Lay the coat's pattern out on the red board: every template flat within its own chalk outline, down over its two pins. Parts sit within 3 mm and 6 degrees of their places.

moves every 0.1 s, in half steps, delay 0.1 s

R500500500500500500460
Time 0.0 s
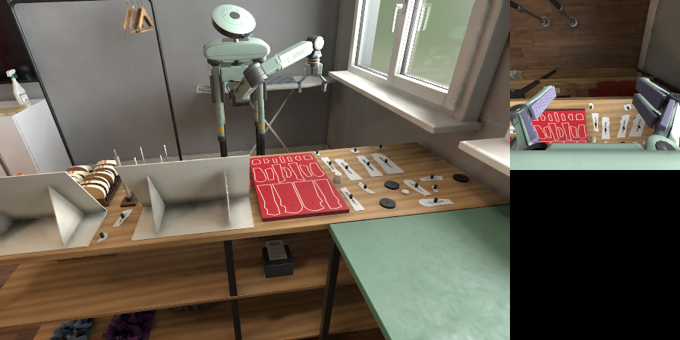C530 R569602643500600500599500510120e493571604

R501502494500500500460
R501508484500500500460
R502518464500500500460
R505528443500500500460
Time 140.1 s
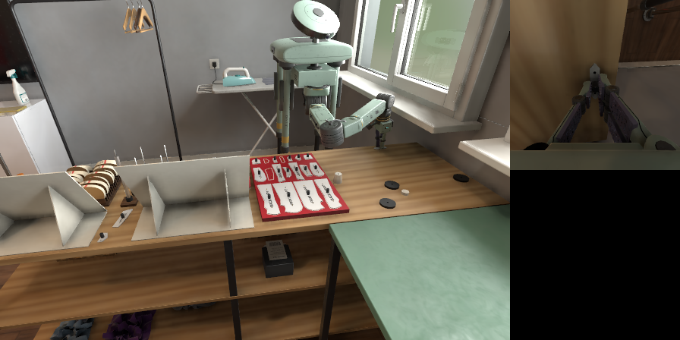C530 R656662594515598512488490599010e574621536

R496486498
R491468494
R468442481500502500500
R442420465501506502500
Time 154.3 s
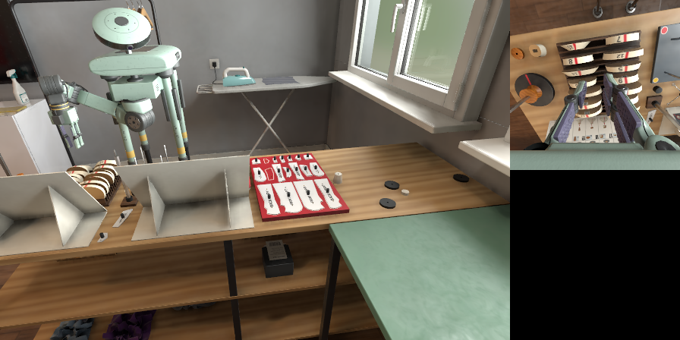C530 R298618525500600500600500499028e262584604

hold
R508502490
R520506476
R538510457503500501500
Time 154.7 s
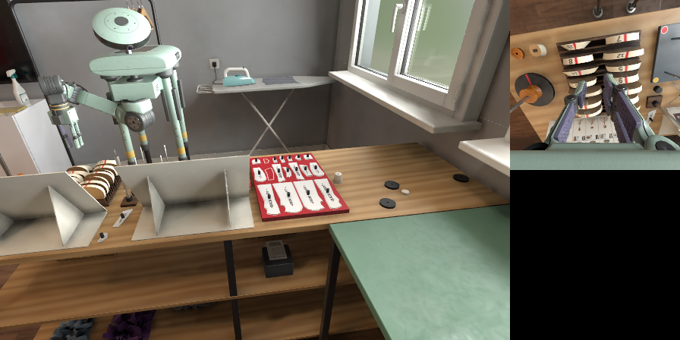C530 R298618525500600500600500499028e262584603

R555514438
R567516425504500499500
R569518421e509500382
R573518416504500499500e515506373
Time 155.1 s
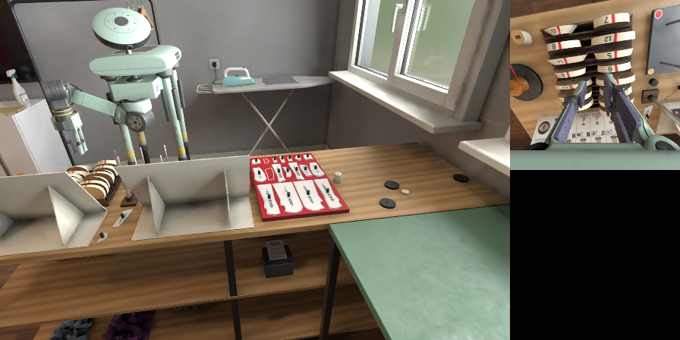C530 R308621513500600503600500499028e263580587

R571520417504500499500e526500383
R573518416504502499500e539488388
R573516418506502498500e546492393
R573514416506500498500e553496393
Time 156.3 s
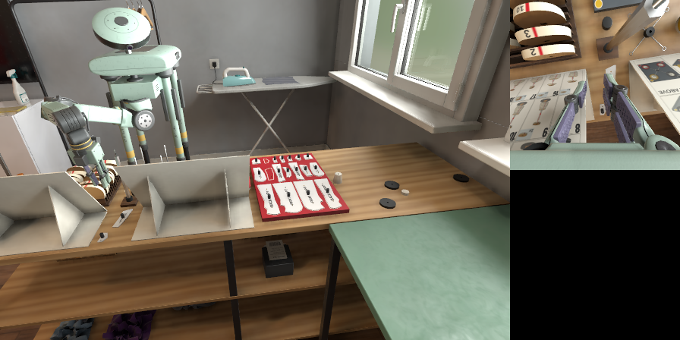C530 R354630463501599516600499497028e297582523

R542536469500500500500
R529540478
R520546484
R511556495
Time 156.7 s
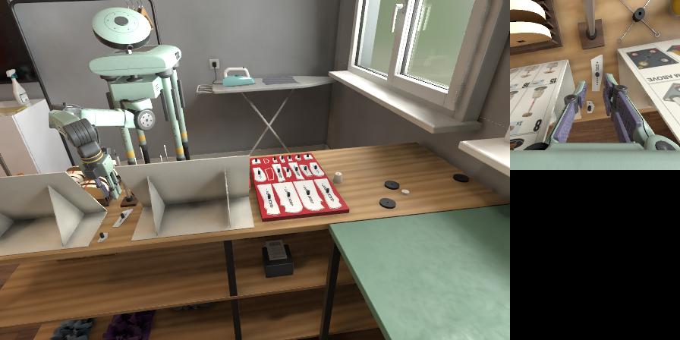C530 R363637457501598518600499497028e306587515

R506568505
R501566509e486524500
R498558508e487520502
R496540505e491512501
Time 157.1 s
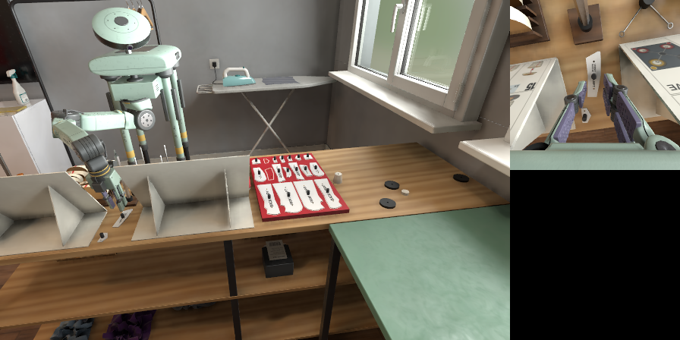C530 R366651456501599517600499497028e305593514

R498524504e493512500
R499512503e497506499
hold
hold
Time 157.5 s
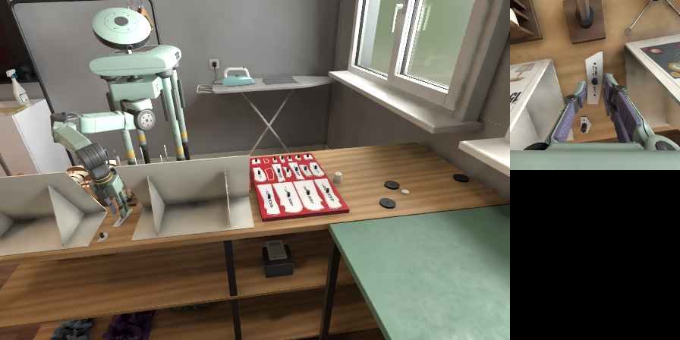C530 R365657457501599517600499497028e304595514

hold
R499514503
R498526508500500500490
R498528508
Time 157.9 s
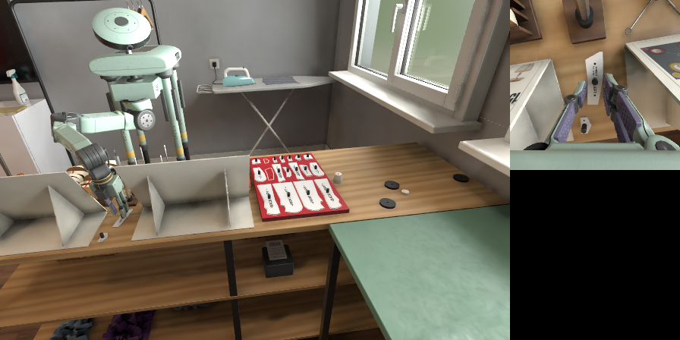C530 R365658457501599517600499497028e304595514

R501518504
hold
R500504500
hold
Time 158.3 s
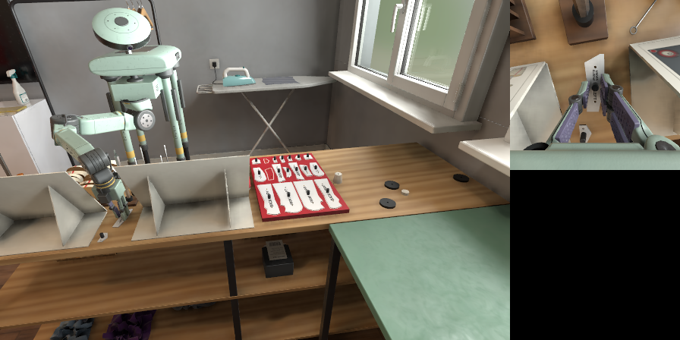C530 R365662459501599517600499497018e303597514

R500500500500500500482
hold
hold
hold
hold
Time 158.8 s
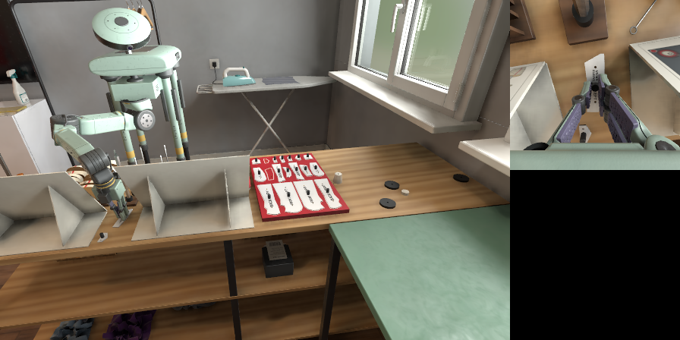C530 R365662459501599517600499497010e303597514

hold
R499494498
R498482494
R502462489
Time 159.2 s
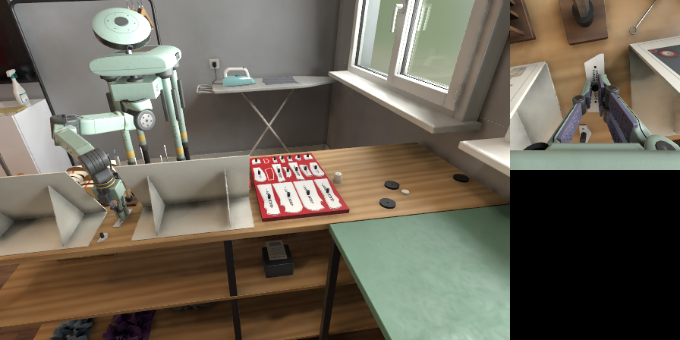C530 R365662459501599517600499497009e303597514

R507442485
R508426490
R506426498
R507422510500498500500
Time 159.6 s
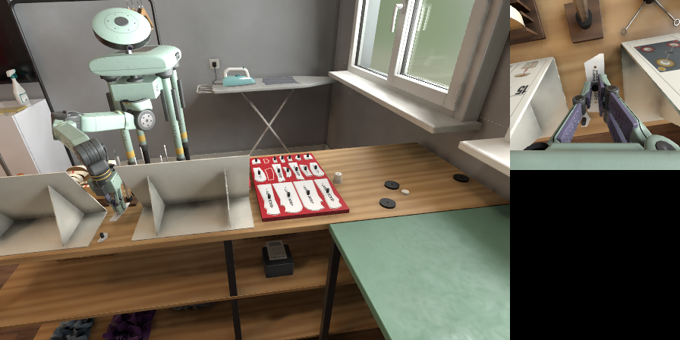C530 R366651456501599517600499497009e305593514

R513418523
R523418533
R532428543500500500500
R539440553e504458517
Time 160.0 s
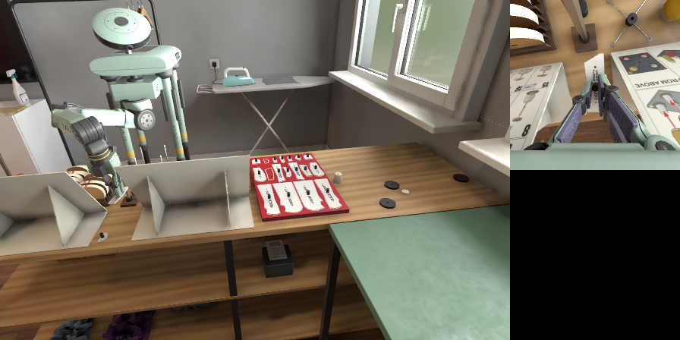C530 R368634460501599516600499497009e307585516

R539452556500498500500
R542466561
R549482571499498498500
R559498576e498508497
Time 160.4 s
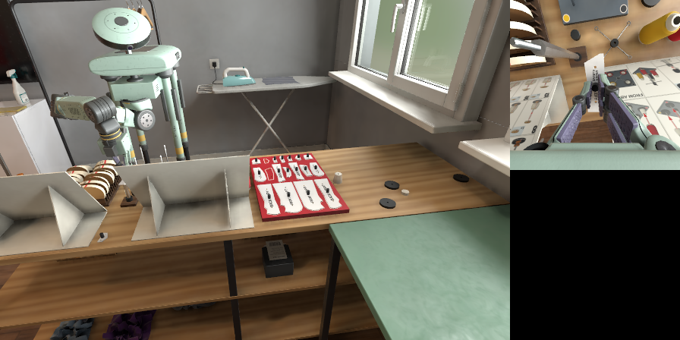C530 R377624472501599516600499498009e307577519

R570508580497498499500e508516487
R579514579e521506485
R584516580497496499500e534510479
R587516576497496499500e543520470
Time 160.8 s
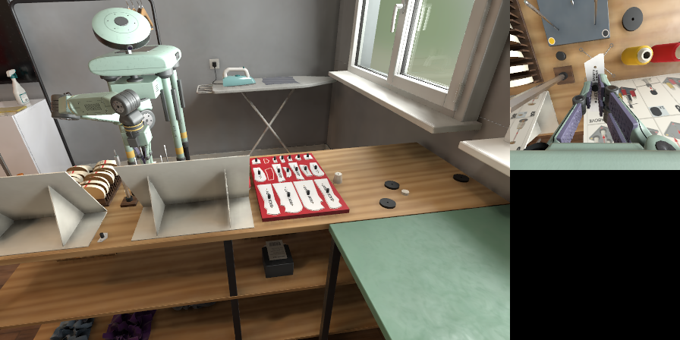C530 R390625488501599514600499500009e309578518

R590514571497496499500
R594510569497496499500
R593504565494496499500e574512471
R597502560494494499500e584516471
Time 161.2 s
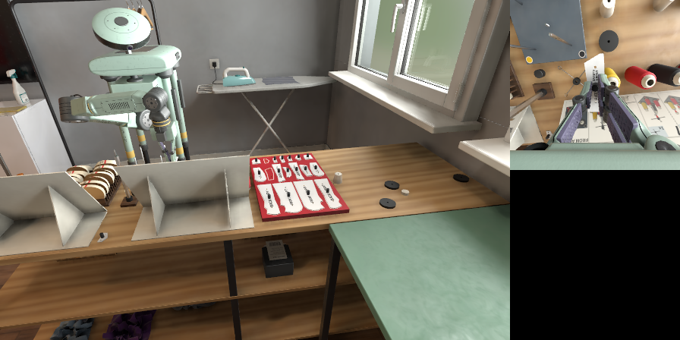C530 R409627504500599511600500503009e320579513

R601502554496494498500
R606500551494496499500
R604498545494496499500
R608496540494496499500e610514494
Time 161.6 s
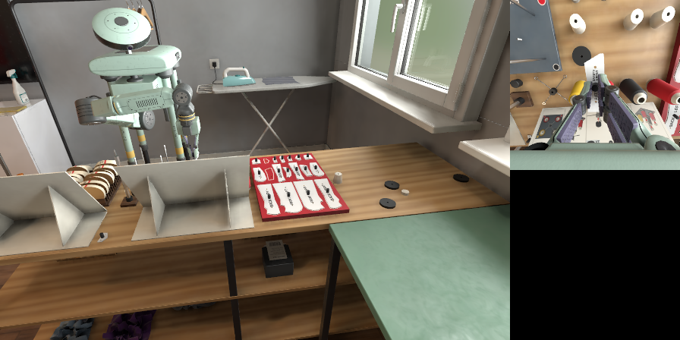C530 R429628516500600507600499506009e340579509

R609496534496496498500e611522499
R614498531496496498500
R610498526494496499500
R611500520
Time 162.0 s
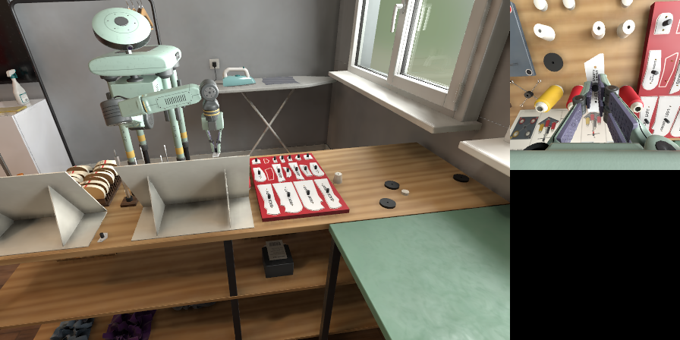C530 R452627524500600505600500509009e364581510

R611506516496498498500
R600510511496498498500
R585512507
R577520503
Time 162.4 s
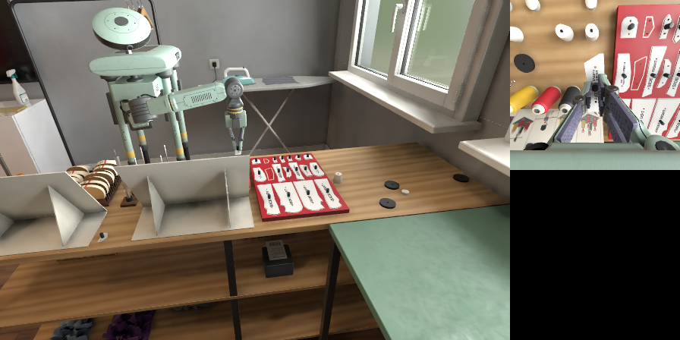C530 R472628528500600503599500511009e386583518

R577534498497498499500
R577548495
R573556493e567530544
R569560491e559530547
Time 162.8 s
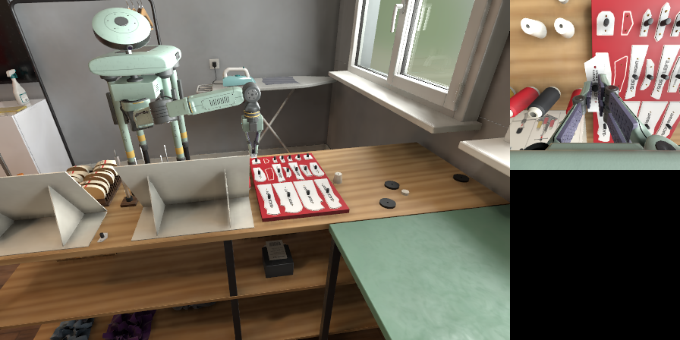C530 R490634529499600502599501512009e402588527

R564562490498498497500
R552562491
R538558491
R522546492
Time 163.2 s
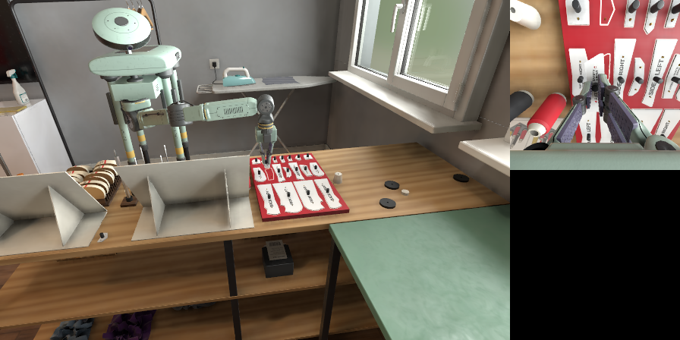C530 R503647528499600501599500513009e414596537

R511534495
R503518498
R501506497
hold
